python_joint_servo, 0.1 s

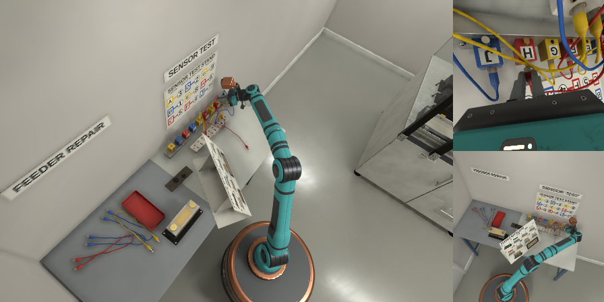R joints 38 27 74 63 68 -91, 903 -419 100, 73 48 -48, -55 83 0, 13. Camera 302 538 1339, 22 -48 -85, -77 -62 15
arm.servo_j([0.660, 0.467, 1.290, 1.104, 1.195, -1.587])
arm.gripper.move(0.013)

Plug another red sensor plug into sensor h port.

arm.servo_j([0.660, 0.472, 1.301, 1.107, 1.190, -1.599])
arm.gripper.move(0.000)
